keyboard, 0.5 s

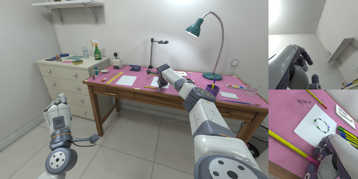R 203 444 809, -1 100 0, 30 1 95, 15, tips 17 26 106, 17 68 108, 7 43 74, -10 40 66, -21 40 59. L -294 291 409, -40 12 91, 5 99 -11, 15, tips 17 -26 107, 17 -68 108, 6 -43 74, -10 -41 66, -22 -39 59. Base. Head -43 29. Camera 441, 0 48 88, 100 0 0

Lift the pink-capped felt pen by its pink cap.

R> f2 x7 thumb 0 5 0 index 0 -5 0
